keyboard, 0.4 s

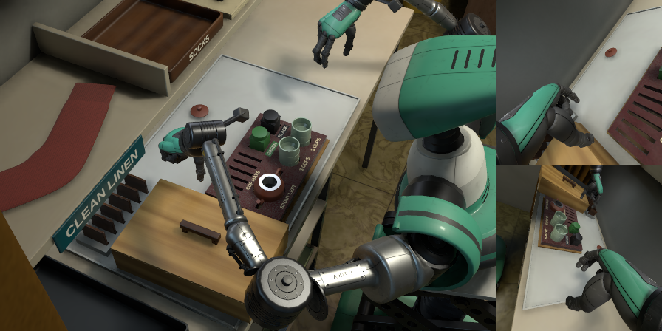R 226 908 1159, 0 100 0, -83 0 -55, 62, tips 15 8 124, 24 85 125, 6 85 125, -10 40 66, -22 39 59. L -131 947 823, 0 100 1, 62 1 -78, 48, tips 15 -3 125, 15 -89 126, 6 -44 73, -10 -40 66, -21 -39 59. Base. Camera 1866, 0 76 65, 100 0 0

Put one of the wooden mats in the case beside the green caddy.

L> a77 f1 w2 k1 q15 z3
